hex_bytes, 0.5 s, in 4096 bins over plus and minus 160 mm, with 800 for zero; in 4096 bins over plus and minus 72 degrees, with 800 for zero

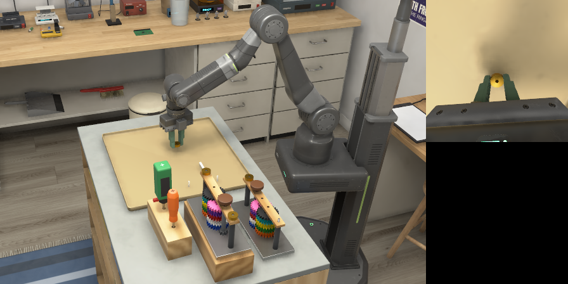R -98 1047 1598, 0 100 0, 83 0 56, 24. Base. Camera 1084, 2 55 84, 100 -3 0

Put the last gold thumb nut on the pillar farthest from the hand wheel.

5397E4618803803604FFF800800800
